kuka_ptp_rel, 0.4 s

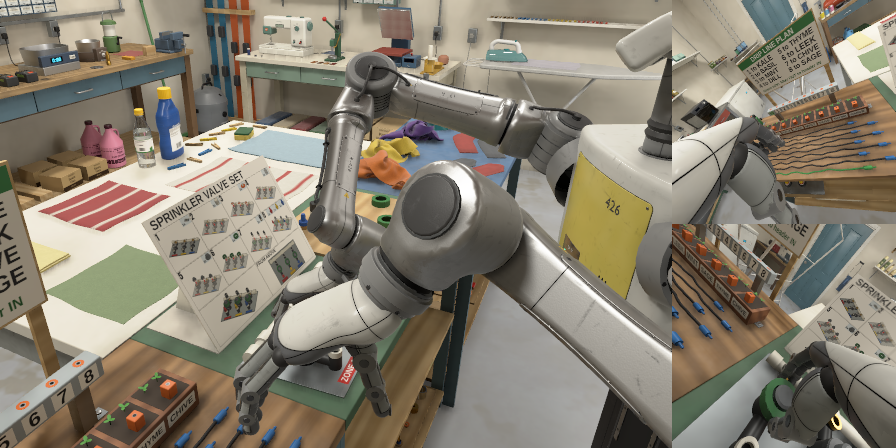R joints 99 43 -108 109 -125 65 -67, 586 -104 908, -1 1 -100, 97 -22 -1, 50, tips 13 18 134, 27 84 135, 7 85 135, -11 44 66. L joints 57 87 -33 133 76 -84 61, 560 335 1178, 0 0 -100, -100 0 0, 104, tips 9 10 133, 25 -112 135, 6 -113 135, -11 -113 131. Torso joints 731. Base. Camera 560 716 1567, -4 -89 -46, -100 4 1

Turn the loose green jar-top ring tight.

R: PTP_REL {A1 -3.08, A2 -9.29, A3 4.41, A4 -15.66, A5 19.00, A6 22.22, A7 27.49}
R: GRIP(35.0)
R: SET_ring({ring_x 0.0, ring_y 1.1, ring_z -2.9})
L: PTP_REL {A1 0.26, A2 -0.04, A3 0.05, A4 0.02, A5 0.17, A6 -0.23, A7 0.05}
SET_torso({t1 -1.2})
